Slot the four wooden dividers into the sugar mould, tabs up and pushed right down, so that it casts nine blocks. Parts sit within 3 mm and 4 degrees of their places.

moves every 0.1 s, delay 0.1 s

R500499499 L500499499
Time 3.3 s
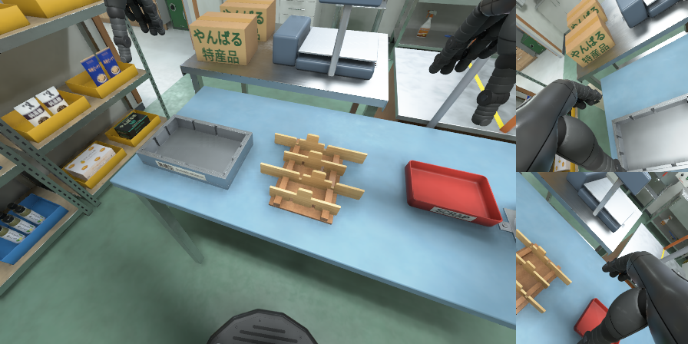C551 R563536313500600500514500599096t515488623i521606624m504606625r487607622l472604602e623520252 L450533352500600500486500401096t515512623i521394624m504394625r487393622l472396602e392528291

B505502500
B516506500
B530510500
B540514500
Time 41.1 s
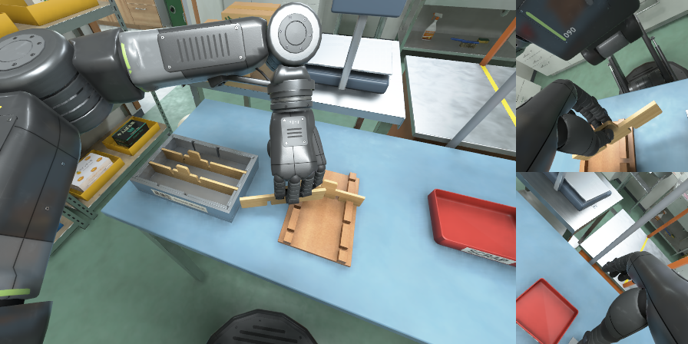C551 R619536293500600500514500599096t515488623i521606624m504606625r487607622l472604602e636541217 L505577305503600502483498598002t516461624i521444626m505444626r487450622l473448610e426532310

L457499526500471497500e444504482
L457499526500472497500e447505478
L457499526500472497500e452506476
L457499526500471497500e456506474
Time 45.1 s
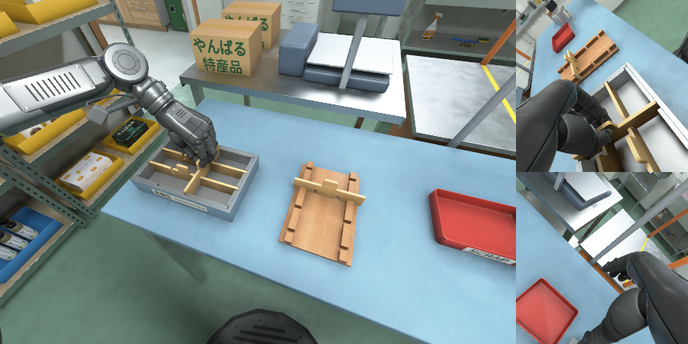C551 R619535293500600500514500599096t515488623i521606624m504606625r487607622l472604602e637541217 L464591333506600498408506539002t516461624i521444626m505444626r487450622l473448610e388542291

L499504500
L500505500
L500505499
L499505499
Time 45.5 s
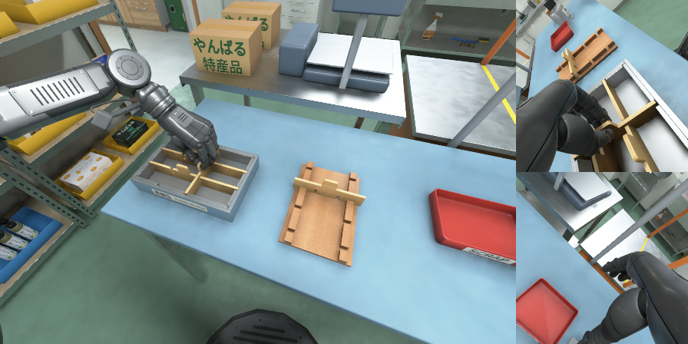C551 R619535293500600500514500599096t515488623i521606624m504606625r487607622l472604602e637541217 L464594333506600499408506539002t516461624i521444626m505444626r487450622l473448610e388543291

L499504499
hold
L499498499
hold
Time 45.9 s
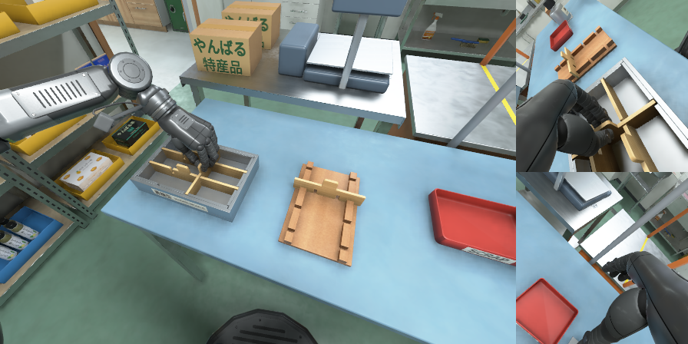C551 R619535293500600500514500599096t515488623i521606624m504606625r487607622l472604602e637541217 L464594333506600499408506539002t516461624i521444626m505445626r487450622l473448610e388544291

hold
hold
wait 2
Lt500496499i500503499m500501499
L499499500499500500500t500499500i500501500m500501500
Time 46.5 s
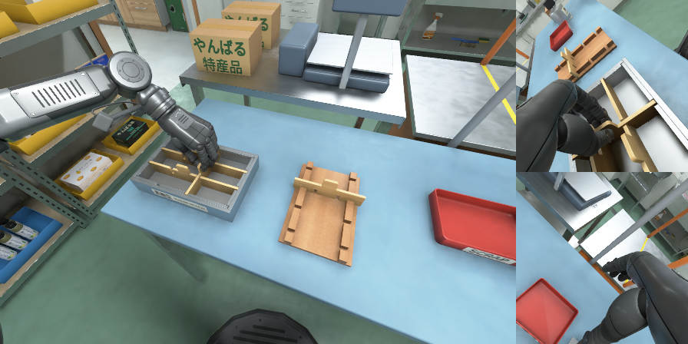C551 R619535293500600500514500599096t515488623i521606624m504606625r487607622l472604602e637541217 L464594333506600499408506539002t516461624i521444626m505445626r487450622l473448610e388544291

Lt500501500i500499500m500499500r500499500l500499500
L500499499500500500500t500502500i500498500m500498500r500498500l500498500
Lt500502500i500497500m500497500r500497500l500497500
Lt500503500i500497500m500497500r500496500l500496500
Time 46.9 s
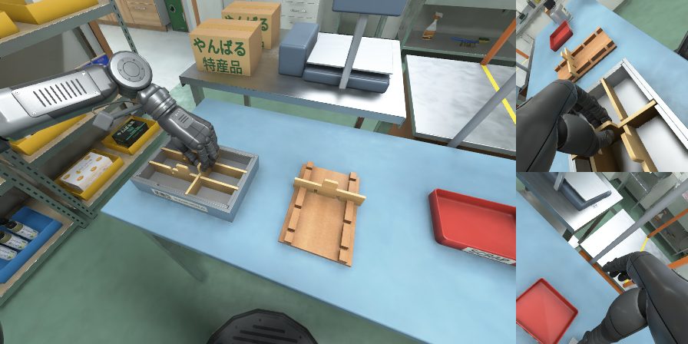C551 R619535293500600500514500599096t515488623i521606624m504606625r487607622l472604602e637541217 L464594333505600498408506539005t516463625i521443626m505443626r487449622l473447610e388544291

Lt500507500i500493500m500493500r500493499l500492500
Lt500506500r500489500l500493500
Li500496500m500496500r500492500l500494500
Lr500494501l500494500
